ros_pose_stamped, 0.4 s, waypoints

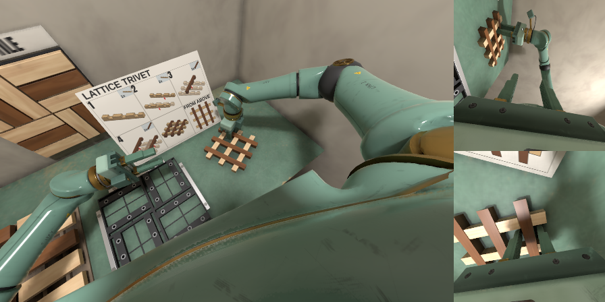R 479 -225 16, 0 0 -100, 58 -81 0, 32. L 390 71 181, 0 -100 0, 0 0 100, 46. Base. Camera 116 -29 568, 45 -22 -86, -43 -90 0
right_pose: {position: {x: 0.4795, y: -0.2252, z: 0.0158}, orientation: {x: 0.952, y: 0.307, z: 0.000, w: 0.001}}
right_gripper: {position: 0.0316}
left_pose: {position: {x: 0.3904, y: 0.0713, z: 0.1811}, orientation: {x: 0.707, y: -0.001, z: -0.001, w: 0.707}}
left_gripper: {position: 0.0461}
base: {forward: 0.0000, left: 0.0000, turn_left: 0.000}

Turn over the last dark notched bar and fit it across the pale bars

right_pose: {position: {x: 0.4800, y: -0.2251, z: 0.0239}, orientation: {x: 0.952, y: 0.307, z: 0.000, w: 0.001}}
right_gripper: {position: 0.0321}
left_pose: {position: {x: 0.3905, y: 0.0713, z: 0.1810}, orientation: {x: 0.707, y: -0.001, z: -0.001, w: 0.707}}
